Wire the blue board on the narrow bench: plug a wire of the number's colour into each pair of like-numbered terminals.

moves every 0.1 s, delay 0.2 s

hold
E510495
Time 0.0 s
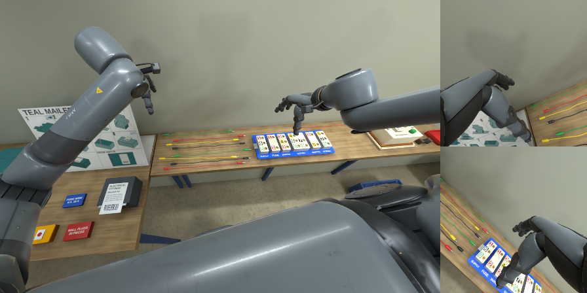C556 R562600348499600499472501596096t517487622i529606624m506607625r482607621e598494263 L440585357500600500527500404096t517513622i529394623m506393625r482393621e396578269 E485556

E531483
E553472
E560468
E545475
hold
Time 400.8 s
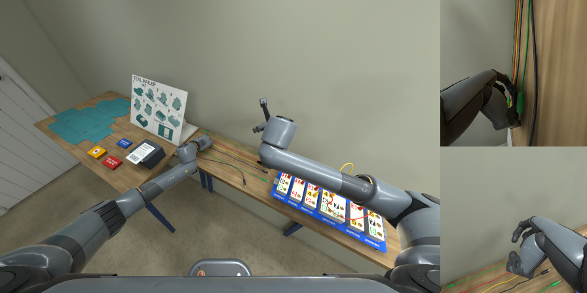C548 R541599365458569558588516545009t517529608i526564609m506544575r487540566e611586278 L477655397477568570414519452010t516472608i526435609m506456575r487460566e422608279 E500548

Lt501498500i500505500
L497506499t500497500i499505500
Lt500497500i499506500
R499500501 Lt500497500
Lt500497499i499506499
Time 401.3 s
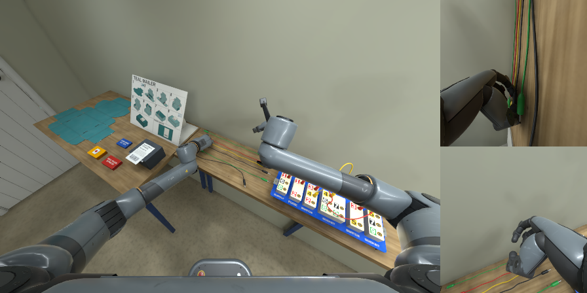C548 R541599365458569558588516545009t517529608i526564609m506544575r487540566e611586279 L477655397477568570414520452005t517469608i525439609m506456575r487460566e422608279 E500548

Lt500497499i499506499
L497506500t500500499i500502499
Lt501497498i500505497m500500498r500500498
Lt501494497i499507496m500500497r500500497
L497505499t501493497i499508496m500500497
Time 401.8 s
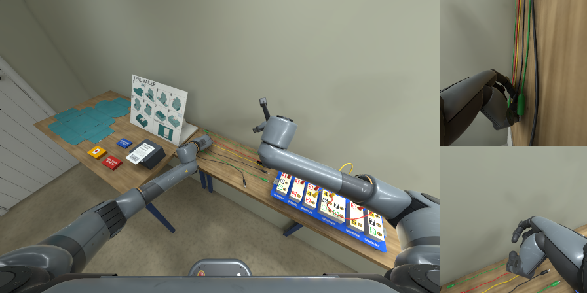C548 R541599365458569558588516545009t517529608i526564609m506544575r487540566e611586279 L477655397477568570414520452001t517466607i525442609m506456575r487460566e422608279 E500548

Lt501492497m500500497r500500497
Lm500500497r500500497
Lt502492497m500500497r500500497
Li499508497m500500497r500500497
L499500500500500500500t502494497i500506498
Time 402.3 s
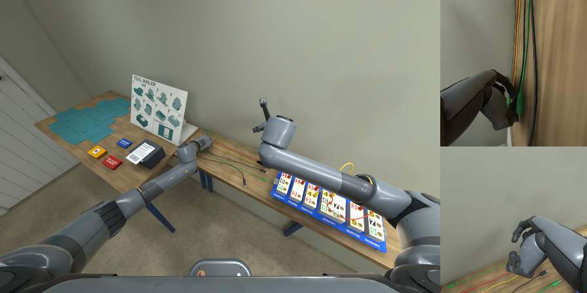C548 R541599365458569558588516545009t517529608i526564609m506544575r487540566e611586279 L477655397477568570414520452000t516465607i525444607m506456571r487460562e422608279 E500548

Lt501498499i500502499m500500501r500500501
L498501501t500501500i500499500
L498500502t500501500i500498500
L498499503t500502500i500497500
L499498505t500503500i500497500
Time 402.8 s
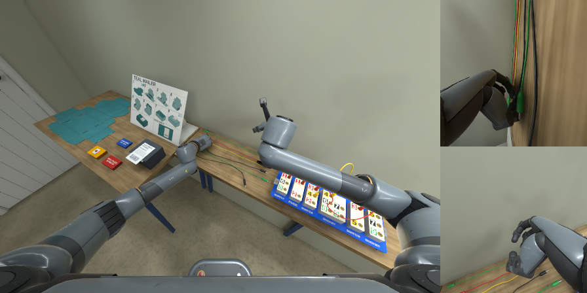C548 R541599365458570558588516545009t517529608i526564609m506544575r487540566e611586278 L477655397477568570414520452000t517466607i525444608m506456569r487460561e422608279 E500548

L499498505t500504500i500497500m500500501r500500501
Li500497501m500500503r500500503
Li500497501m500500504r500500504
Lr500500504
L500499500t501501500m500500502
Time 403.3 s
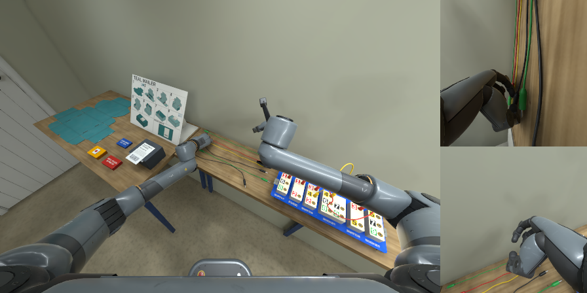C548 R541599365458570558588516545009t517529608i526564609m506544575r487540566e611586278 L476655399477568570414520452005t516470607i525439608m506456571r487460562e422607280 E500548

hold
L500501500m500500501
L500503500
L500505499
L500505499
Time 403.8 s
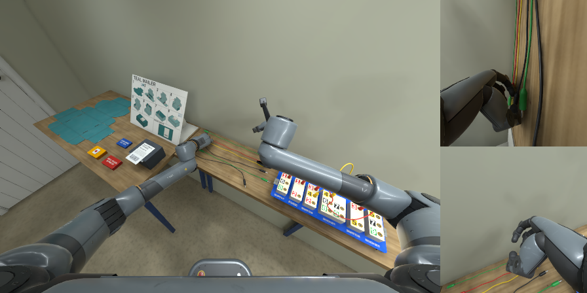C548 R541599365458570558588516545009t517529608i526564609m506544575r487540566e611586278 L476655399477568570414520452007t517471607i525437609m506456574r487460566e422607280 E500548

L500506499
Lt501497501i500502501
Lt501495501i500504501
hold
Li499505500
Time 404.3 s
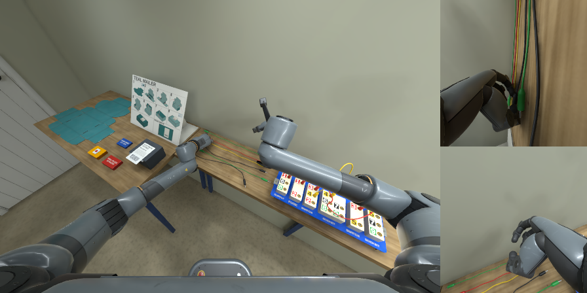C548 R541599365458569558588516545009t517529608i526564609m506544575r487540566e611586279 L476655399477568570414520452006t517470608i525438609m506456575r487460566e424608280 E500548

Lt500498500i500505500
L497506499t500497500i500505500
Li500506500
Lt500501499i500501499
Lt500497498i499505498m500500499
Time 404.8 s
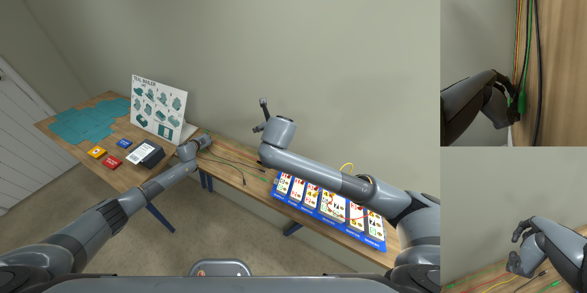C548 R541599365458569558588516545009t517529608i526564609m506544575r487540566e611586279 L477655399477568570414520453000t517465608i525441610m506456575r487460566e423608280 E500548

R499500501 L495506499499499501500t501493496i499508495m500500497r500500497
L496505499t501490496i499511495
Lm500500497r500500497
L498505500m500500497r500500497
Lm500500497r500500497
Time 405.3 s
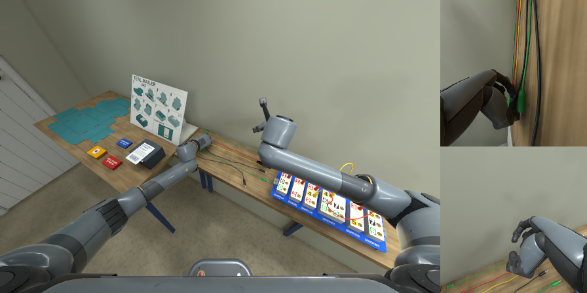C548 R541599365458569558588516545009t517529608i526564609m506544575r487540566e611586279 L476655399477568570415520452000t517464607i525443608m506456572r487460564e423608280 E500548

Lm500500497r500500497
Lm500500497r500500497
hold
Lm500500497r500499498
hold
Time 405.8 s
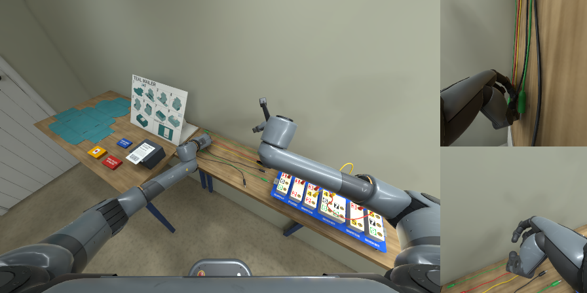C548 R540599365458569558588516545009t517529608i526564609m506544575r487540566e611586279 L477655399477568570415520452000t516463607i525444609m506456567r487460559e424608280 E500548

Rt500497500i500503500 L497504500t503490495i499511494m500499498r500499499
R499502500498499498500 L497496500t505482490i499518488r500498500
R499504500497498496500i500502500 L497487500499498499500t506477485i498523483
R498506501496496494500 L498477500497494492500t506479487r500499499
R498508500495495492500 L499475499494489486500t506483491i499518487m500500498r500499498
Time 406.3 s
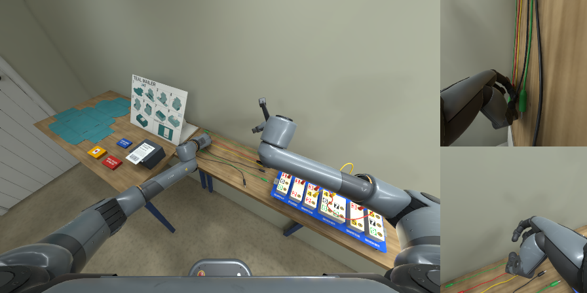C548 R540600365459571557588515545013t517526607i526567609m506544575r487540566e611586279 L476654399476568569415519451000t515461606i525445609m506455564r487458557e423607280 E500548

R497510499493495489500 L499478499493486482500t505490496i499510493m500500497
R497512500492494488500 L499483499493485480500t505494499i499507497m500500498
R496512501492493488500 L498487499493485480500t506490496i499510494m500500501
R498508501495496492500 L498493500495490487500t507487493i499513490m500500501
L500497500498496496500t506490496i499510494m500500502r500501501
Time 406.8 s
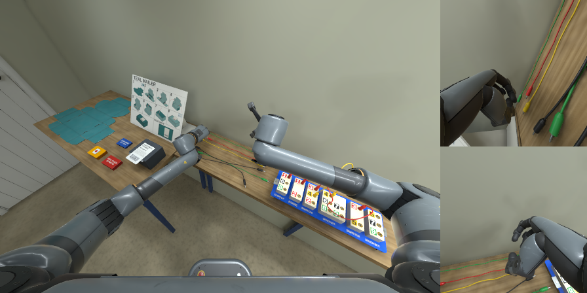C548 R539605365468584545585505553013t517526608i526567609m506544575r487540566e609584283 L476643398485581557436536432000t514454603i524453606m506455562r486457556e421607279 E500548

R500500499 Lt505497501i500503499m500501503r500501503
Lt503504504i500496503m500501505r500502505
Lt503505503i500496502m500501507r500502506
L500500500i500497501m500500507r500501506
Lt503496497i499505496m500500499r500500499
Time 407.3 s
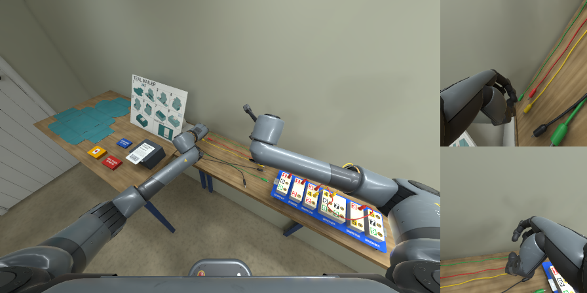C548 R539607365471586541584502555013t517526608i526567609m506544575r487540566e608583285 L475642398487584553443538427000t514456606i524450609m506456567r487458560e422609278 E500548

Lm500500497
Lt502498499i500502499
Lt502501500i500499500m500500497r500499497
L500499501i500498500
L499498504498498502500t501506501i500494501m500500501r500500501
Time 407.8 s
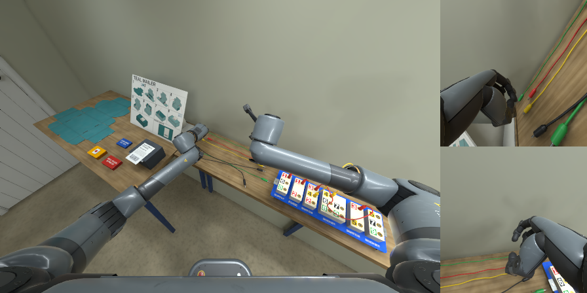C548 R539607365471586541584502555013t517526608i526567609m506544575r487540566e608583285 L476642398487584553443538427000t514457606i524450608m506456568r487459560e423609278 E500548

L499495507496495505500t501513501i501487501m500500506r500501505
L500491512495493507500t501516501i501485501m500500506r500501505
L499489515494491509500m500500506r500500506
L499488516493490510500m500500504r500501504
L499489515493491510500t501501501i500499500
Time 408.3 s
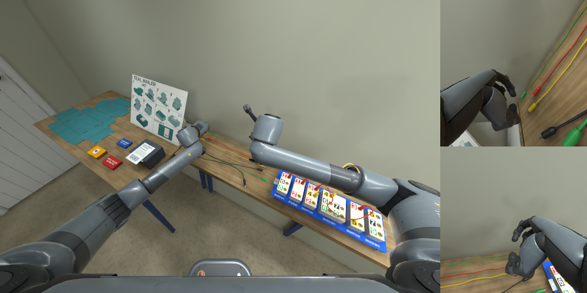C548 R539607365471586541584502555013t517526608i526567609m506544575r487540566e608583285 L475639401477585547447529421008t516471607i526436609m506456572r487459563e425606283 E500548

L499491512495493508500i500501500
L500494507497496505500t501499500
L500497503498498502500
hold
L499500500t501499500i500501499
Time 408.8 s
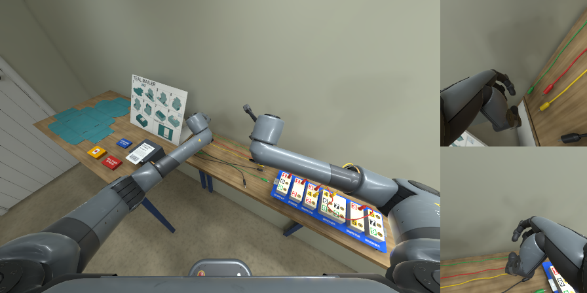C548 R539607365471586541584502555013t517526608i526567609m506544575r487540566e607583285 L473635407460585535454514412011t517473608i526434609m506456575r487460566e434599293 E500548

hold
hold
L500504499502500503500
L500509499504500505500
L500518498507500508500
L500525498509501510500
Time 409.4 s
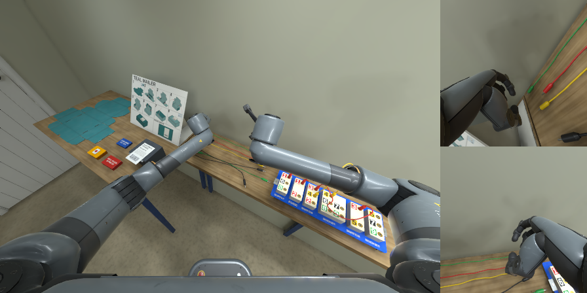C548 R539607365471586541584502555013t517526608i526567609m506544575r487540566e608583285 L473636407457583536454514412010t517472607i526435609m506456575r487460566e435599293 E500548

L501532497509501511500
L500533498508501509500
L500528498505501506500
L500520499
L500510500501500500500
